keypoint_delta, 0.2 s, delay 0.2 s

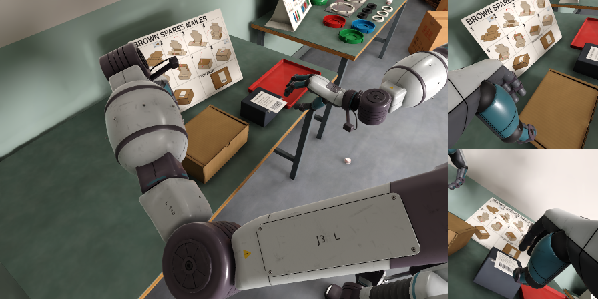R 237 628 813, -56 69 45, -55 -72 43, 36, tips 21 30 153, 30 86 154, 6 86 154. L -149 572 668, 34 94 -8, 24 -17 -95, 62, tips 21 -17 153, 30 -103 155, 6 -96 155. Base. Camera 1540, 0 74 68, 100 0 0

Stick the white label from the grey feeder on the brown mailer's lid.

R500500500503503498498497501t500500500m500500500 L509496499478508510497499488t500495500i500508500m500510500 B500500500
